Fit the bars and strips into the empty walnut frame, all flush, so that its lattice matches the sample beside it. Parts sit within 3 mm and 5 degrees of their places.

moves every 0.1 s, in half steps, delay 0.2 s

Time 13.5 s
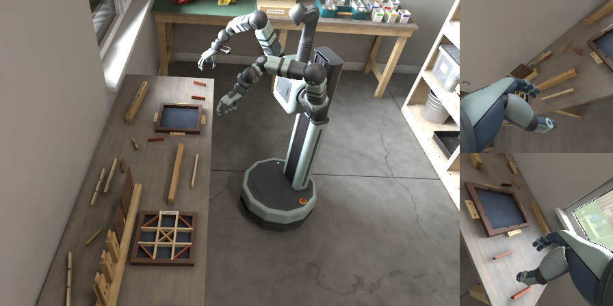C544 R485765701500600500407500464053t513506605i520572605m505572605r491534556e547681679 L514744568502600501588498547054t513494604i520428605m505428605r491466556e600683561

R503500501t500510500i500489500m500489500 L531498400500482500500t500490500i500511500m500511500e523520466
Rt500509500i500495500m500495500 L531498400499482498500t500491500i500505500m500505500e517520469
Rt500503500i500495500m500495500 L534500401501480497500t500497500i500505500m500505500
Rt500501500i500499500m500499500 L539498404501480497500t500497500
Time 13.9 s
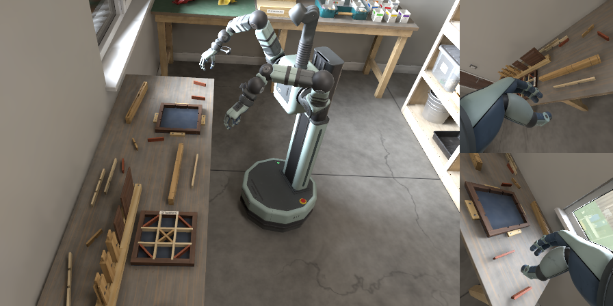C544 R485766701500600500407500464027t513519605i520558606m505558605r491534556e547681679 L520744546502600503581496559027t513481605i520442606m505442605r491466556e606687553

Rt500507498i500495499m500495499r500500499 L546498408501482497500t500494498i500505499m500504499r500500499
Rt500501500i500499500m500499500r501500500 L554498413500482500500t500499500i500501500m500501500r500501500
Rt500504499i500497499m500498499r500500499 L562498417500482500500t500499500
Rt500499500i500501500m500501500r500500501 L566500418501482497500t500501500
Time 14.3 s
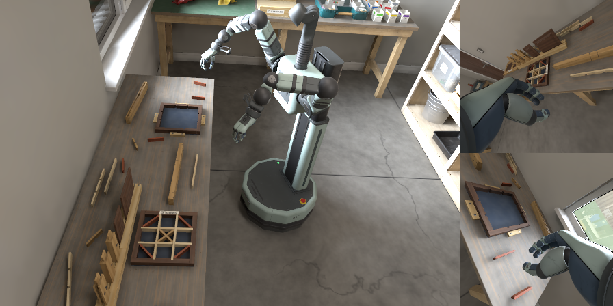C544 R485766701500600500407500464017t513524604i520554605m505554605r491534555e547681679 L528744525504600505571494570016t513475604i520447605m505447605r491466556e611690548

Rt500499500 L567500420501480497500
L566498422501480497500r500499500
L566498422501482497500t500501501
L566498422500482500500e514518485
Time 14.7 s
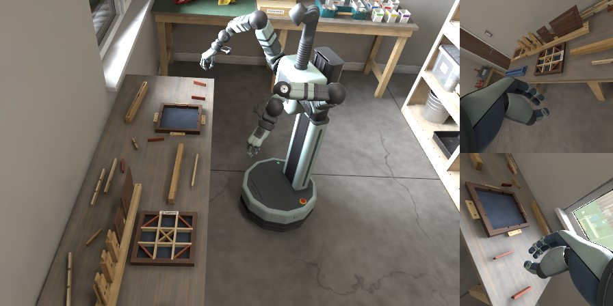C544 R485765701500600500407500464015t513526604i520553605m505553605r492534556e547681679 L542745506504600507561492579015t513475604i520447606m505447605r491467556e618693544

Rr500500499 L566498422500482500500e510518484
L561500428501484497500
L554498439501486497500
L544498453499488498500
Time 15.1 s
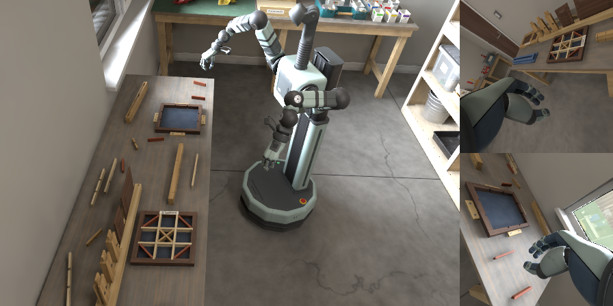C544 R485766701500600500407500464016t513525604i520553605m505554605r492534556e547681679 L556745489504600509549491587016t513476605i520447606m505447605r491466556e622697541

L533498464499490498500
L521498479500494500500
L510498493
hold
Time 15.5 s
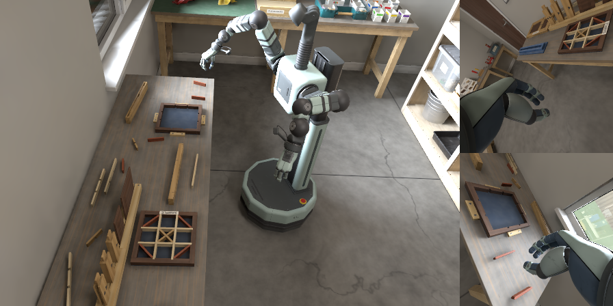C544 R485766701500600500407500464016t513525604i520553605m505554605r492534555e547681679 L566745477504599510541489591016t513476605i520447606m505447605r491466556e621698540

hold
hold
hold
hold
R502498506 L501496504
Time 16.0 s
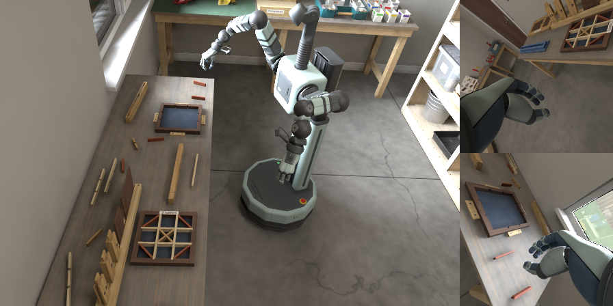C544 R485766701500600500407500464016t513525604i520553605m505554605r492534555e547681679 L567745476504599510540489591016t513476605i520447606m505447605r491466556e622698540

L502494506
hold
L501498504
hold
hold
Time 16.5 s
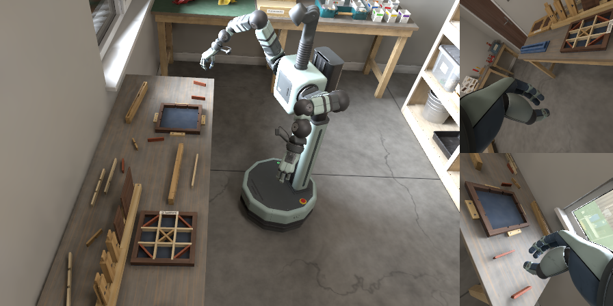C544 R485765702500600500407500464016t513525604i520553605m505554605r492534555e547681679 L567744476504599510540489591016t513476605i520447606m505447605r491466556e622698540

B501503498
B502508495
B503514491
B504519487
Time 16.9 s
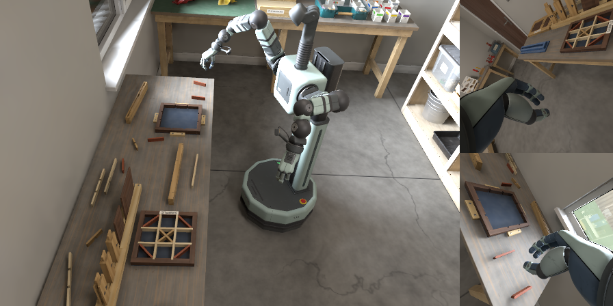C544 R485765702500600500407500464016t513525604i520553605m505554605r492534555e547681679 L566744476504599510541489591016t513476605i520447606m505447605r491466556e621698539

R503498497 B506524483
B507529480
B508534477
B509538474
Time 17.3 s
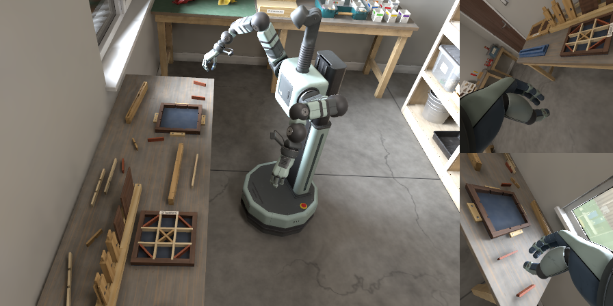C544 R489765698500600500405500468016t513525604i520553605m505554605r492534555e549681673 L560744469504599510544489589016t513476605i520447606m505447605r491466556e618698531

B510542471
B511547468
B512550466
B514553464
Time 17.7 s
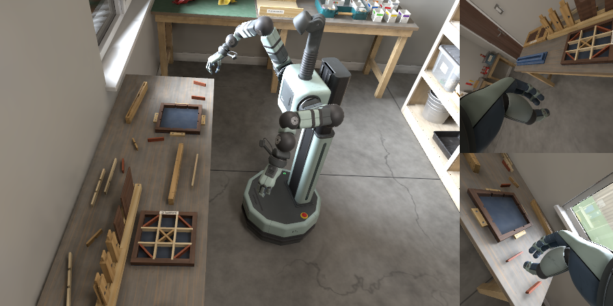C544 R495765691500600500403500476016t513525604i520553605m505554605r492534555e553681662 L546744457505599509552489585016t513476605i520447606m505447605r491466556e610698515

B515556462
B515560459
B515562457
B516563457
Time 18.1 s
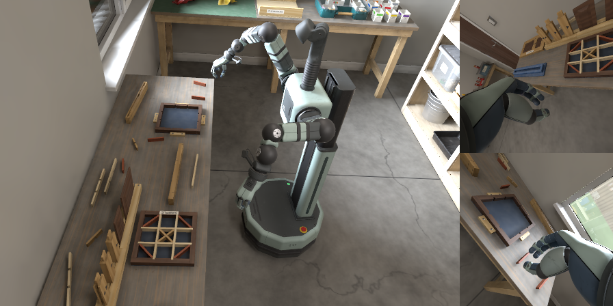C544 R502765680500600500401500487016t513525604i520553605m505554605r492534555e556681645 L527744441506599509561489579016t513476605i520447606m505447605r491466556e597698493

B517564456
B517566455
B517566455
B518567454
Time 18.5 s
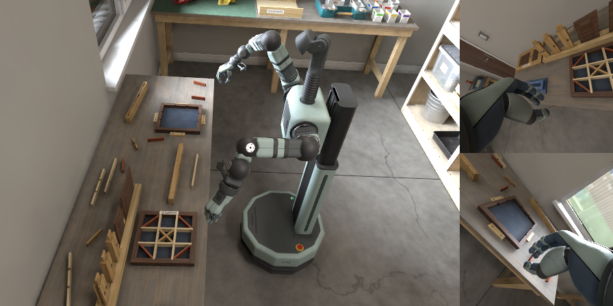C544 R509765666500600500400500501016t513525604i520553605m505554605r492534555e558681624 L501744426507599508571489570016t513476605i520447606m505447605r491466556e578698468

B518566454
B517566454
B516565456
B516563457
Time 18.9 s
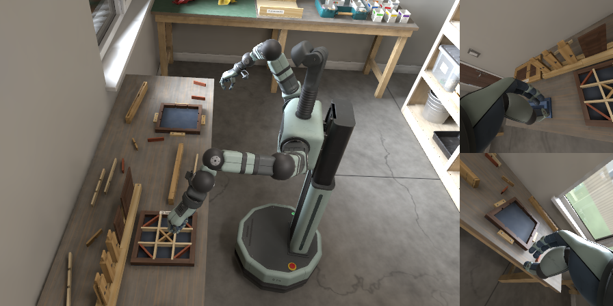C544 R514765651500600500401500515016t513525604i520553605m505554605r492534555e557681603 L473744414508599507580489559016t513476605i520447606m505447605r491466556e555698445

B516561458
B515559459
B514556462
B513553464
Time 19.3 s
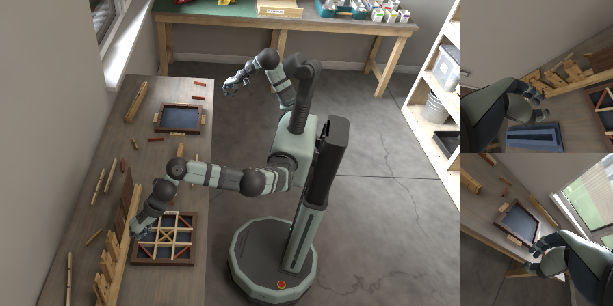C544 R517765636500600500404500528016t513525604i520553605m505554605r492534555e553681583 L445744407509599506587489548016t513476605i520447606m505447605r491466556e531698427

B512549467
B511545469
B510541471
B509538474
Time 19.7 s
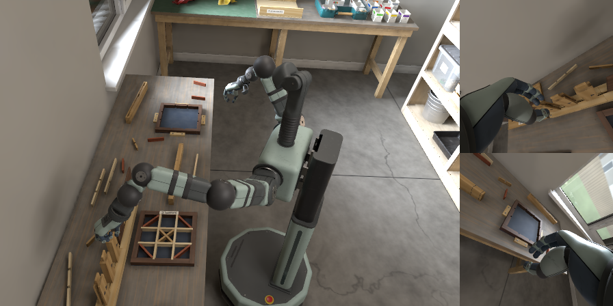C544 R518765623500600500407500538016t513525604i520553605m505554605r492534555e548681566 L422745403510599505592489538016t513476605i520447606m505447605r491466556e508698414

B508533478
B507528481
B506523484
B504518488
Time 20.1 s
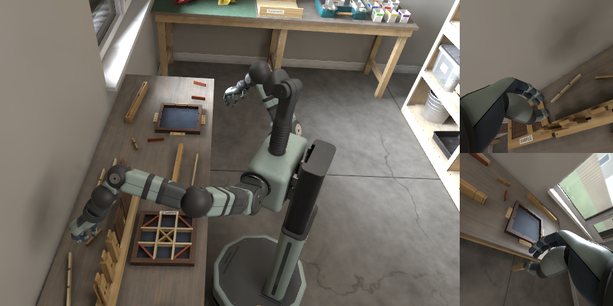C544 R517765614500600500411500545016t513525604i520553605m505554605r492534555e542681553 L404745403510599504595489531016t513476605i520447606m505447605r491466556e488698405

B502512492
B501507495
hold
hold
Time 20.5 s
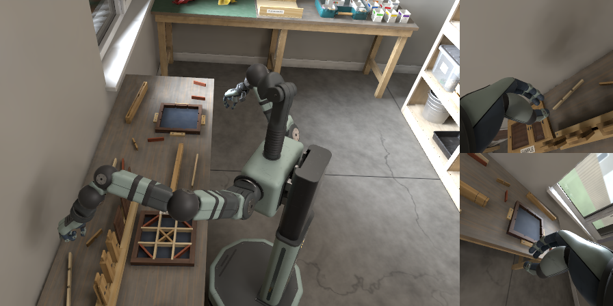C544 R517765611500600500412500548016t513525604i520553605m505554605r492534555e540681550 L398745403510599503595489528016t513476605i520447606m505447605r491466556e483698403

hold
hold
hold
hold
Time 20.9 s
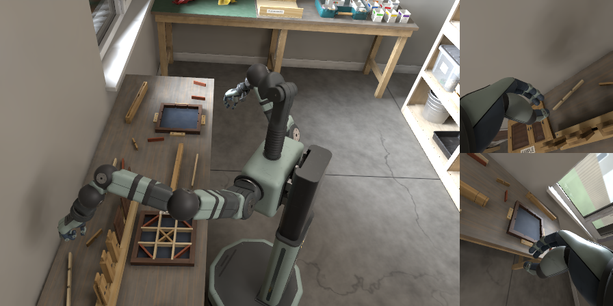C544 R517765611500600500412500548016t513525604i520553605m505554605r492534555e540681549 L398744403510599503595489528016t513476605i520447606m505447605r491466556e482698402

hold
hold
L496516499
L487540498
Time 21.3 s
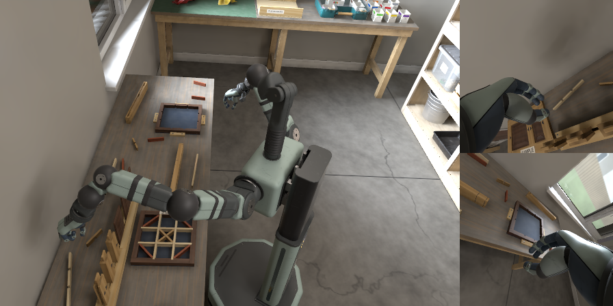C544 R517765611500600500412500548016t513525604i520553605m505554605r492534555e540681549 L398745403510599503595489528016t513476605i520447606m505447605r491466556e482698402

L475564495
L468578493
L465588494
L463596495
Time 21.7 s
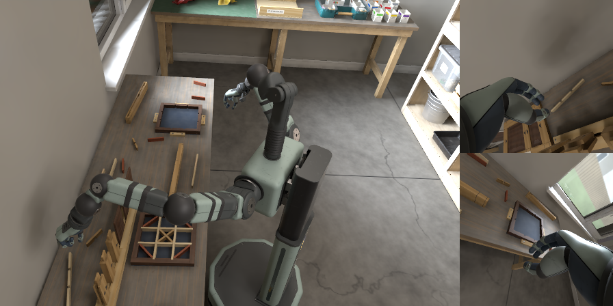C544 R517765611500600500412500548016t513525604i520553605m505554605r492534555e540681549 L394755402510599503595489528016t513476605i520447606m505447605r491466556e479702401

L462594493
L462596493
L463592495
L465588494
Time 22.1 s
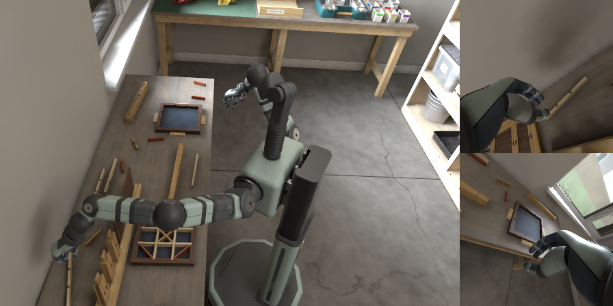C544 R517765611500600500412500548016t513525604i520553605m505554605r492534555e540681549 L385776401511599503595489528016t513476605i520447606m505447605r491466556e472711402

L472574496
L478562497
L482544497
L489530499
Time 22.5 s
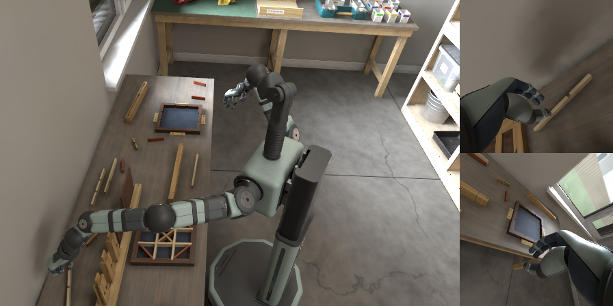C544 R517765611500600500412500548016t513525604i520553605m505554605r492534555e540681549 L377795399511599504595489528016t513476605i520447606m505447605r491466556e464722407

L496514501
hold
hold
hold
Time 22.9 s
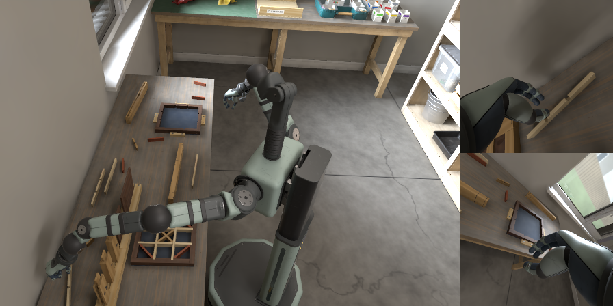C544 R517765611500600500412500548016t513525604i520553605m505554605r492534555e540681549 L375801399510599504595489528016t513476605i520447606m505447605r491466556e460728410

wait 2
L508516504
L509536510
L509544510
L506542506
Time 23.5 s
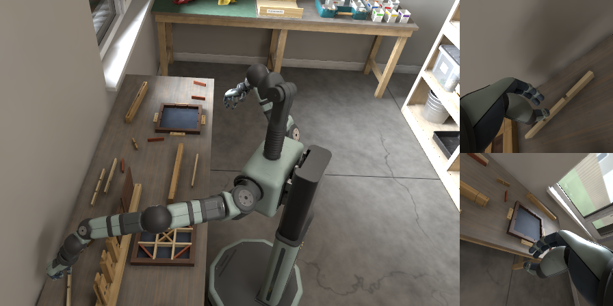C544 R517765611500600500412500548016t513525604i520553605m505554605r492534555e540681549 L375803400510599503595489528016t513476605i520447606m505447605r491466556e460728410

L506534505
L503522501
L504510501
hold
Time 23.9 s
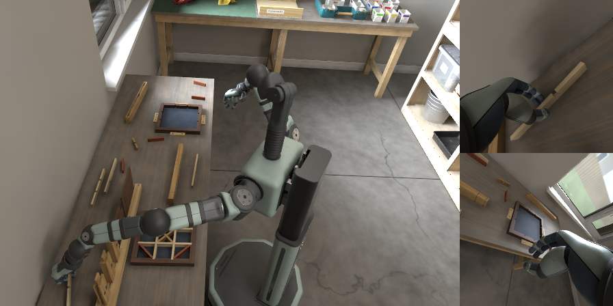C544 R517765611500600500412500548016t513525604i520553605m505554605r492534555e540681549 L376812401510599503595489528016t513476605i520447606m505447605r491466556e460732410

L503496501
Lt500497500i500502500m500502500
Lt500493500i500506500m500505500
Lm500505500
Lt500494500i500506500m500506500
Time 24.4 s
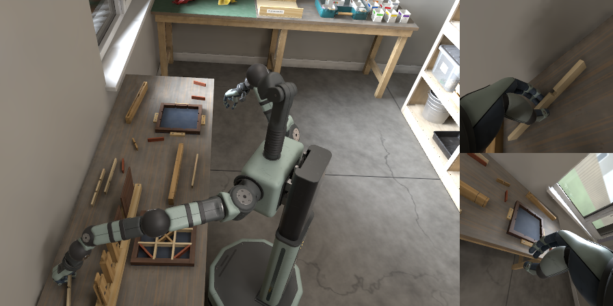C544 R517765611500600500412500548016t513525604i520553605m505554605r492534555e540681549 L376813401510599503595489528015t513475605i520447606m505447605r491466556e459733410

Lt500495500i500507500m500506500
Lt500496499i500502499m500501499
Lt501490497i499503498m500502498r500500499
Lt501485494i498505497m500504497r500500497
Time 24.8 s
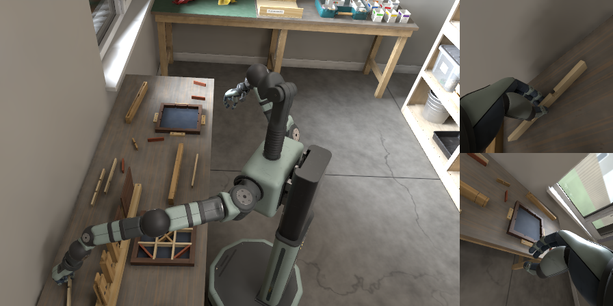C544 R517765611500600500412500548016t513525604i520553605m505554605r492534555e540681549 L376813401510599503595489528005t513471606i520453607m505453606r491466556e459733410

Lm499506497
Li499507497
Lr500500498
Lt502488496r500500498
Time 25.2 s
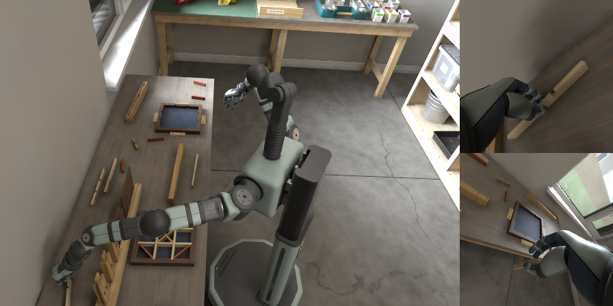C544 R517765611500600500412500548016t513525604i520553605m505554605r492534555e540681549 L376813401510599503595489528004t512468605i520452606m505452606r491466553e459733410

hold
L504494501r500500498
L504478501
L503460501
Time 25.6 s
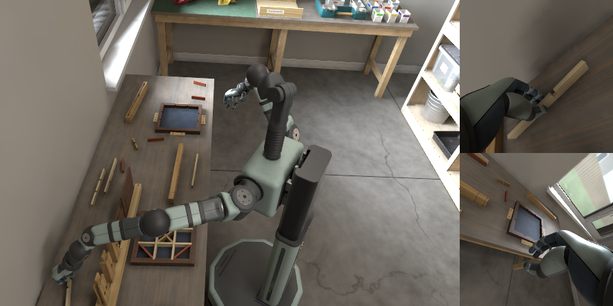C544 R517765611500600500412500548016t513525604i520553605m505554605r492534555e540681549 L376813401510599503595489528004t512468605i521453605m505452605r491466551e459733410

L503436501498502501500r500499498
L504416501
L504400501500502500500
L504392501501504502500r500499498
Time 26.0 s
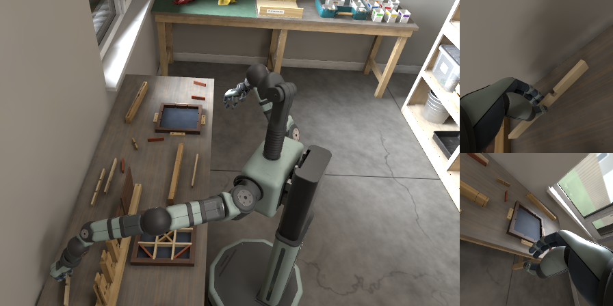C544 R517765611500600500412500548016t513525604i520553605m505554605r492534555e540681549 L376805401510599503596490528004t512468605i521453605m505452605r491466549e461728409

L504390499
L505390503500504500500e506464519
L507392515500504500500
L512404530498504501500
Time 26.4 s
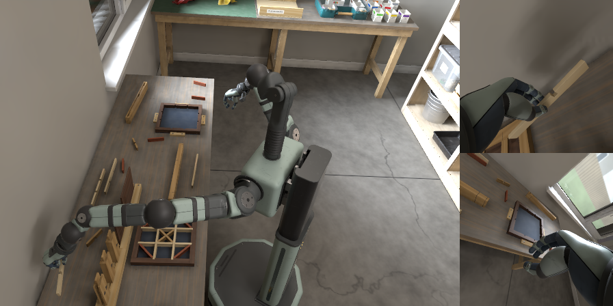C544 R517765611500600500412500548016t513525604i520553605m505554605r492534555e540681549 L376783400509600503596491526004t512468605i521453605m505452605r491464547e464718410

L523432558
L532462586501502502500
L534484600501504502500
L535494602
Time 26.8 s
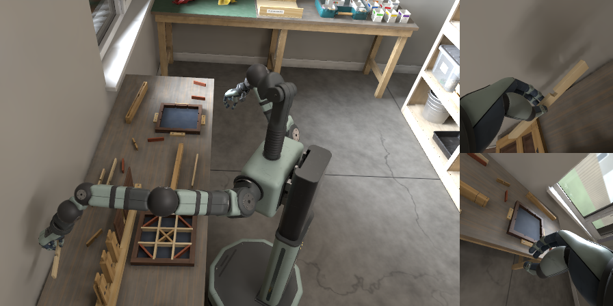C544 R517765611500600500412500548016t513525604i520553605m505554605r492534555e540681549 L378764407509600502597491523004t512468605i521453605m505452605r491464547e467708413

L535498604500504500500
L535500604501504502500
L535498604501504502500
L535496604e494488533
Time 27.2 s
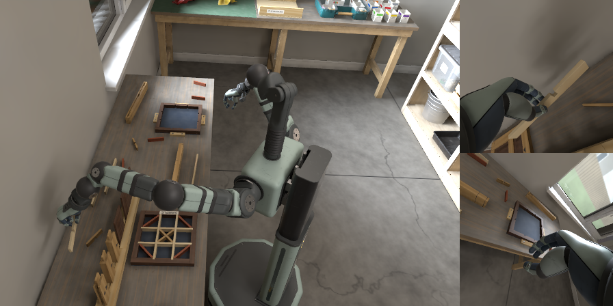C544 R517765611500600500412500548016t513525604i520553605m505554605r492534555e540681549 L385762429508600502598492520004t512468605i521453605m505452605r491464547e471702414

L535498602500504500500
L535500602
L538500601500504500500
L545498601501504502500
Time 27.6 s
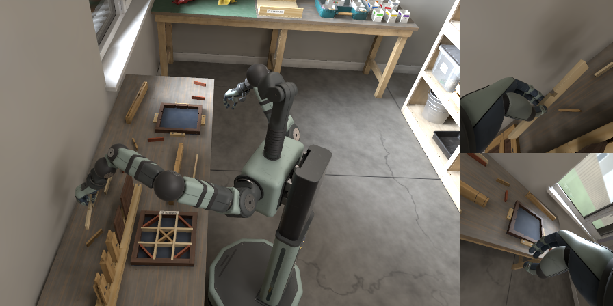C544 R517765611500600500412500548016t513525604i520553605m505554605r492534555e540680549 L392762452507600502598493518004t512468605i521453605m505452605r491464547e470699421

L552498597501504502500
L557498593
L561498587502504499500
L567498586500504500500
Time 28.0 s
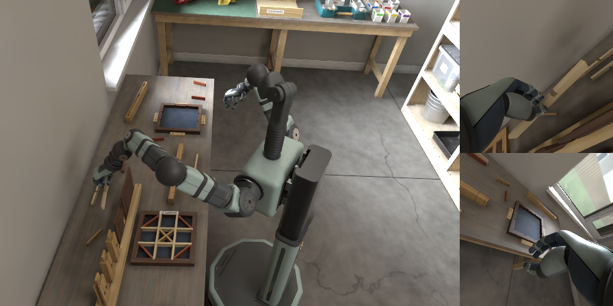C544 R517765611500600500412500548016t513525604i520553605m505554605r492534555e540681549 L401762474505600501599494515004t512468605i521453605m505452605r491464547e470695432

L569498585500504500500
L567498584501504502500
L565498584501504502500e511496562
L567500586500504500500e521492571
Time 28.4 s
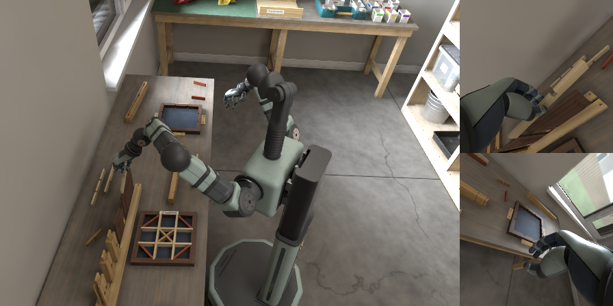C544 R517765611500600500412500548016t513525604i520553605m505554605r492534555e540680549 L415762493505600501599495513004t512468605i521453605m505452605r491464547e473691443

L567500586500504500500t503488495i498508497e535486577
L567498584
L566506582500504500500
L560522575500504500500
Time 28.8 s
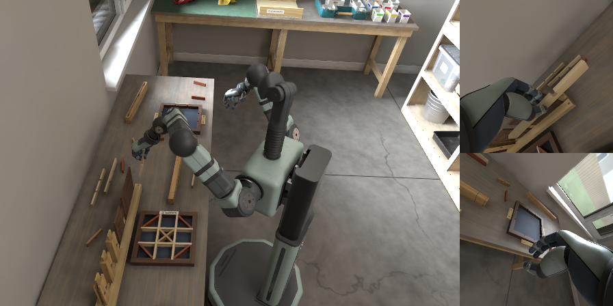C544 R517765611500600500412500548016t513525604i520553605m505554605r492534555e540681549 L429762512504600501599496510004t513468605i521453605m505452605r491464547e479688458

L542554554501504502500
L525584532
L512600513501504502500
L504602501
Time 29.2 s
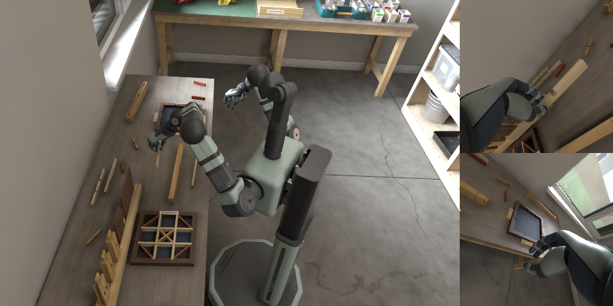C544 R518765612500600500412500548016t513525604i520553605m505554605r492534555e540681549 L441768528503600500600497507004t513469604i520453605m505452605r491464547e483691472

L501592496
L501578497502504499500
L501564497
L501546496501502502500
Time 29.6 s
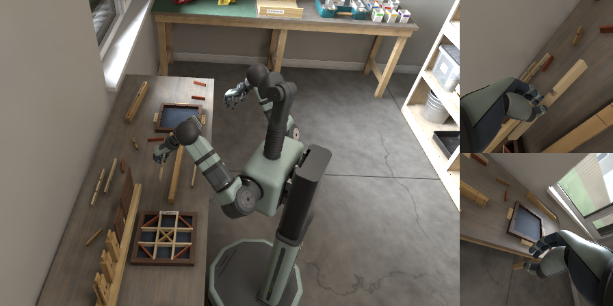C544 R517765611500600500412500548016t513525604i520553605m505554605r492534555e540681549 L443791530502600500600497505004t513469604i520453605m505452605r491464547e477703480

L501524496
L501506497
hold
hold
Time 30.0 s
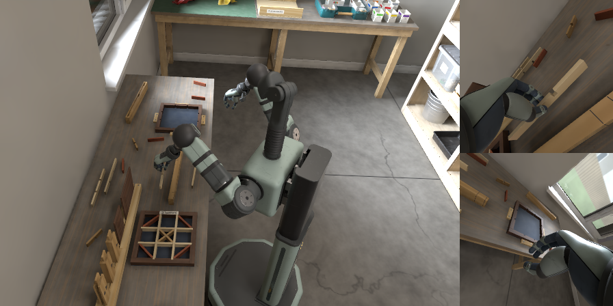C544 R517766612500600500412500548016t513525604i520553605m505554605r492534555e540681549 L443800530502600501600498503004t513469604i520453605m505452605r491464547e476706482

hold
Lt501488496
L498498494
hold
Lm500506496
hold
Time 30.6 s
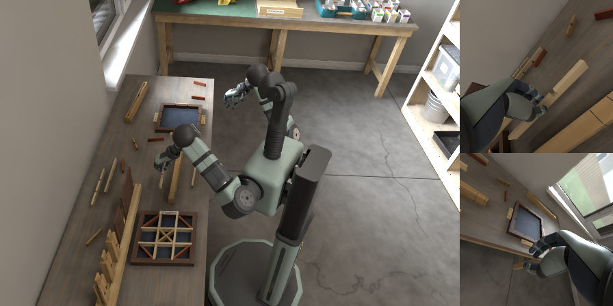C544 R517766612500600500412500548016t513525604i520553605m505554605r492534555e540681549 L443800529502600501600498503004t513469604i520453605m505452605r491464547e476706482

hold
B501498500
B504494500
B508486500
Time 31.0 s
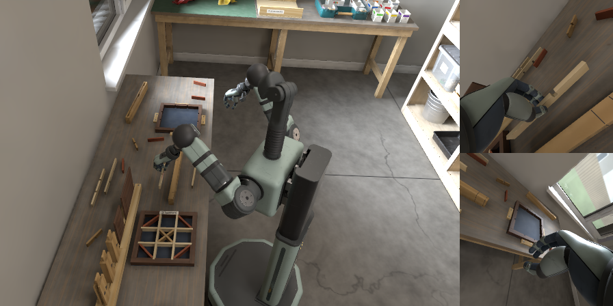C544 R517765611500600500412500548016t513525604i520553605m505554605r492534555e540681549 L443800529502600501600498503004t512469604i520453605m505453604r491464547e476706482

B512478500
B516470500
B521463500
B524458501
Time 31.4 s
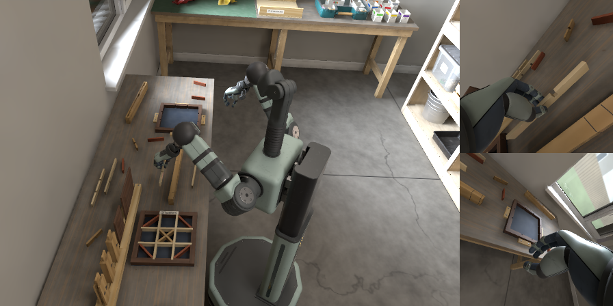C544 R517765617500600500412500548016t513525604i520553605m505554605r492534555e540681555 L442800535502600501600498503004t512469604i520453605m505453604r491464547e476706488

B527453501
Lt502487496m500505498 B529448500
B531445500
B533441500
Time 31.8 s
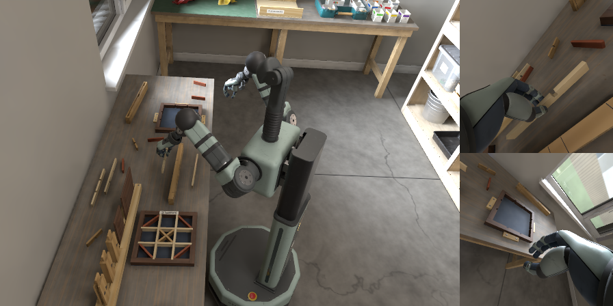C544 R517765638500600500412500548016t513525604i520553605m505554605r492534555e540681576 L442800556502600501600498503004t512469604i520453605m505453604r491464547e475706509

B533441500
B534439501
B534441501
B533442500
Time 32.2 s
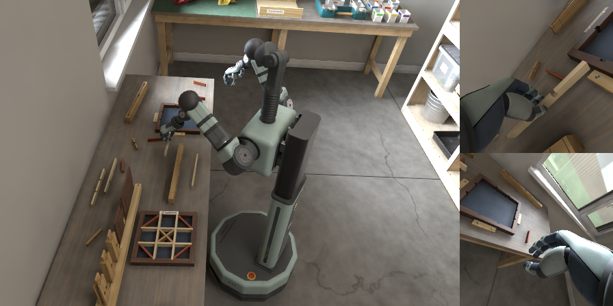C544 R517765668500600500412500548016t513525604i520553605m505554605r492534555e540681605 L442800585502600501600498503004t512469604i520453605m505452605r491464547e475706538

B531444500
B530447501
B527452501
B524458500
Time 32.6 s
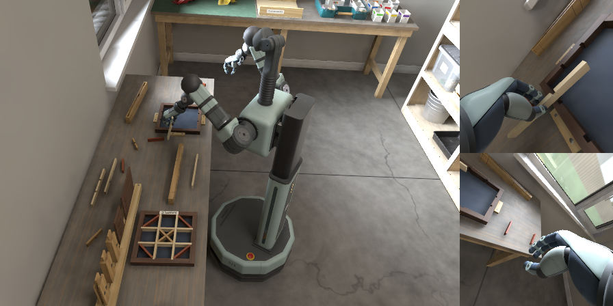C544 R516766697500600500412500547016t513525604i520553605m505554605r492534555e539681634 L441800615502600501600498504004t512469604i520453605m505452605r491464547e475706567

B520464500
B517471500
B513477500
B508485500
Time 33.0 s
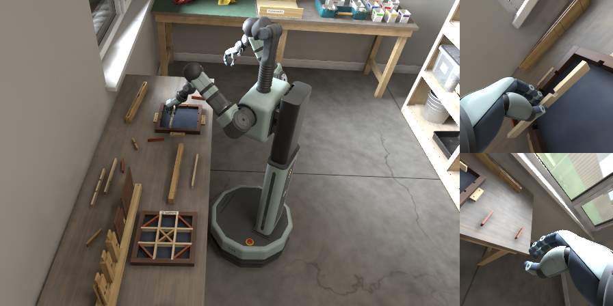C544 R515766721500600500412500547016t513525604i520553605m505554605r492534555e539680659 L441800638502600501600498504004t512469604i520453605m505452605r491464547e474706592

B504493500
hold
hold
hold
